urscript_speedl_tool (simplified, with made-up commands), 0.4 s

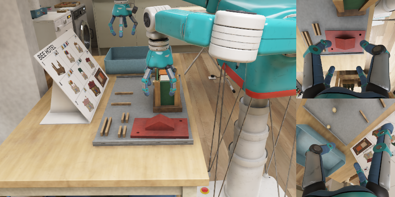R -121 270 1207, -1 100 0, -100 -1 3, 68, tips 0 -41 123, 94 0 111, 0 41 123, -96 0 108. L 22 352 779, 0 100 1, 76 0 65, 91, tips 0 52 123, 52 0 123, 0 -52 123, -52 0 123. Base. Camera 515, -2 45 89, 100 4 0

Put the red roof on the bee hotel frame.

right: speedl(in_tool([0.000, 0.000, 0.000, 0.00, 0.00, 0.00]), a=5)
right: rq_move(116)
right: set_thumb([0.000, 0.000, 0.000])
right: set_index([0.000, 0.000, 0.000])
right: set_middle([0.000, 0.000, 0.000])
right: set_ring([0.000, 0.000, 0.000])
left: speedl(in_tool([-0.010, -0.009, 0.170, -0.01, 0.00, 0.02]), a=5)
left: rq_move(70)
left: set_thumb([0.000, 0.000, 0.000])
left: set_index([0.000, 0.000, 0.000])
left: set_middle([0.000, 0.000, 0.000])
left: set_ring([0.000, 0.000, 0.000])
set_base([0.000, 0.000, 0.000])
